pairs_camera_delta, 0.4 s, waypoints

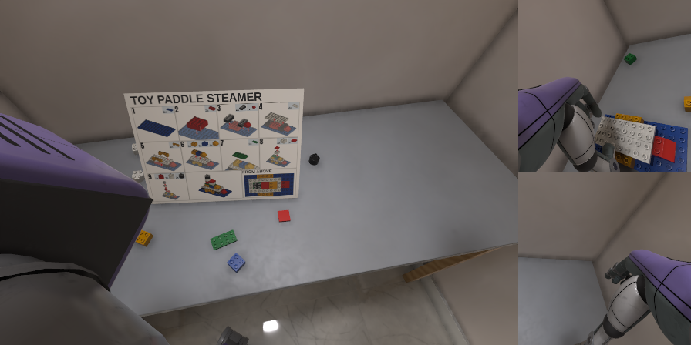R 381 -158 129, 0 57 82, 50 -71 50, 96, tips 15 -12 123, 21 106 124, 4 106 125, -13 107 122. L -447 118 526, -1 56 83, 86 43 -28, 27, tips 16 -17 108, 16 -75 107, 6 -43 74, -10 -40 65. Base. Head 30 55. Camera 614, 0 -57 -82

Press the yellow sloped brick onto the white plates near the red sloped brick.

R: position x=+0 y=+0 z=+0 | L: position x=+17 y=-37 z=+10 rotation rx=-0.2 ry=+16.5 rz=+22.9 grip=+2 thumb thumb_x=+1 thumb_y=+1 thumb_z=-1 index index_x=+0 index_y=-2 index_z=+1 middle middle_x=+0 middle_y=+0 middle_z=+1 ring ring_x=+0 ring_y=+1 ring_z=+1 | base forward=+0 left=+0 turn_left=+0.0
